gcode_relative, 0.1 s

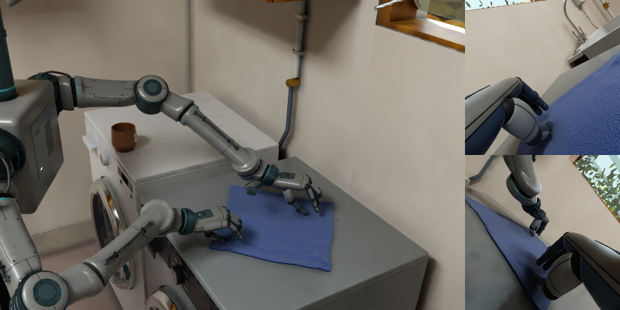R 578 -21 871, 49 19 -85, 79 31 52, 16, tips 15 34 121, 21 65 123, 4 65 123, -12 65 120, -28 67 108. L 809 98 875, 51 -14 -85, -82 21 -53, 20, tips 15 -30 122, 21 -65 123, 4 -65 123, -13 -66 119, -28 -68 108. Camera 553 -1116 1693, 2 88 -47, 100 -1 3

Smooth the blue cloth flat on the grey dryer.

T1 G91 G1 X-0.6 Y-0.2 Z0.6 A0.1 B-0.3 C0.1 S20.1
T2 G91 G1 X0.8 Y1.3 Z-0.9 A0.0 B0.0 C0.0 S21.0
